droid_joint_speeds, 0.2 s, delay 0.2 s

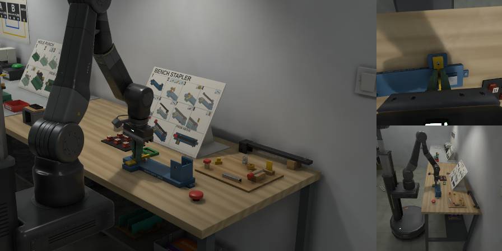R joints -17 30 115 8 34 9, 391 50 38, 0 8 -100, -1 100 8, 7. Torso joints 413. Base. Camera -596 -1212 668, 67 68 -30, 72 -70 2

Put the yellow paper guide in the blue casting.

[0.01, 0.00, 0.01, -0.04, 0.00, 0.02, 1.00, 0.000, 0.000, 0.000, 0.00]
